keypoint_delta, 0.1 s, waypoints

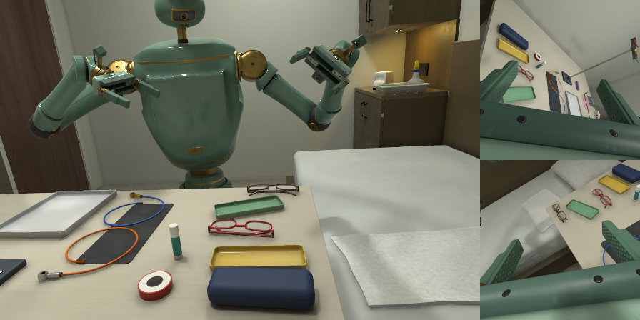R -274 53 838, 83 42 -36, -44 11 -89, 110. L 174 28 749, -59 18 -79, -66 -68 34, 110. Camera 318, -2 29 96, 100 8 0

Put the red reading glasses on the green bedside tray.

R500500500499499500499499500 L459508459489497520473508514
